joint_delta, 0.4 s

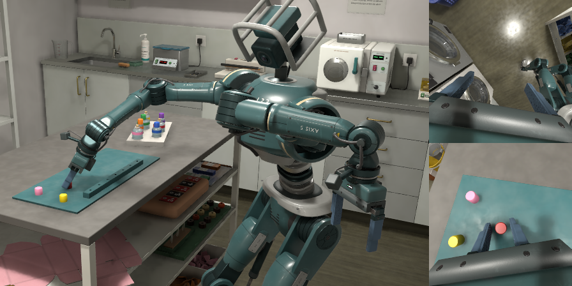R joints 87 39 -105 75 -117 60 69, 645 -289 30, 47 -18 -86, -34 -94 1, 39. L joints 109 13 79 112 70 88 53, 164 571 203, 0 0 -100, 0 -100 0, 110. Torso joints 385. Base. Camera 817 1320 706, -38 -87 -32, -92 39 4

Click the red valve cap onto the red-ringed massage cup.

R500501500501500497495461 B500500500
